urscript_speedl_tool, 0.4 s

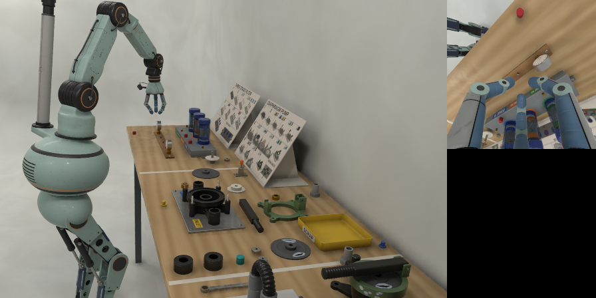R -319 496 2163, 4 100 1, 81 -4 59, 28, tips 0 -22 147, 19 11 146, -19 11 147. Base. Camera 641, 2 30 95, 100 -5 0

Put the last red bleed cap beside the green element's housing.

speedl(in_tool([0.192, -0.106, 0.019, 0.05, 0.01, -0.41]), a=5)
rq_move(204)
set_thumb([0.000, 0.000, 0.000])
set_index([0.000, 0.000, 0.000])
set_middle([0.000, 0.000, 0.000])
set_base([0.000, 0.000, 0.000])
